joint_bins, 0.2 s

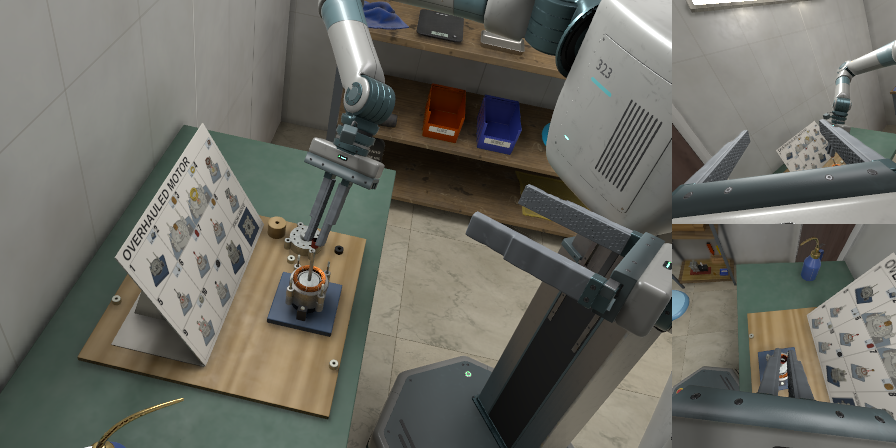R joints 85 54 -113 135 -141 51 56, 513 -159 1028, 41 37 -83, 67 -74 0, 12. L joints 30 27 24 143 -85 85 -15, 460 188 1391, 48 -87 -7, -85 -45 -27, 128. Torso joints 874. Base. Camera 840 541 1783, -34 -65 -68, -93 35 13

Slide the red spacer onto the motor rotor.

126 127 128 127 126 128 129 17 128 128 128 128 128 128 128 255 128 128 128 128
